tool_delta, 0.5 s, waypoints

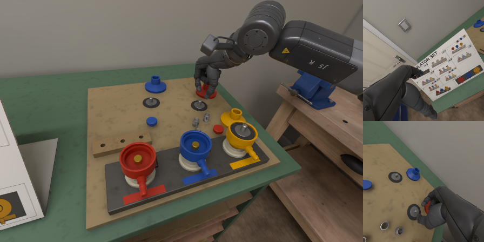R 90 272 427, 1 100 -1, -51 1 86, 12, tips 15 28 124, 15 66 125, 6 43 74, -10 41 66, -22 39 60. L -450 13 -39, 0 100 0, 36 0 -93, 96, tips 15 12 123, 21 -106 124, 4 -106 125, -13 -107 122, -28 -104 102. Base. Head -22 30. Camera 345, 6 68 73, 100 -9 0

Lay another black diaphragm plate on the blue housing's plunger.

R499503514499500500501t500500500i500500500m500500500l500500500 L501501499500500500500 B500500500 E501500
